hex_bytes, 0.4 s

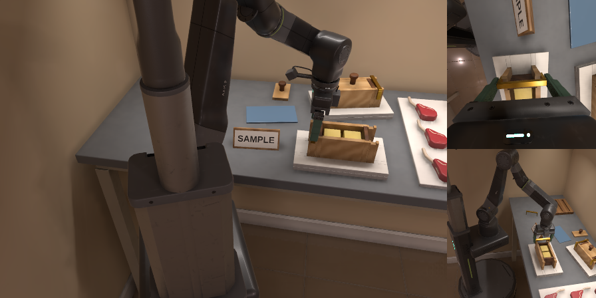R 229 602 838, -7 100 1, 22 0 97, 97. Base. Camera 704, -3 63 78, 100 4 0

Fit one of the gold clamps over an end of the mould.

7F67FE87780080080036B800800800
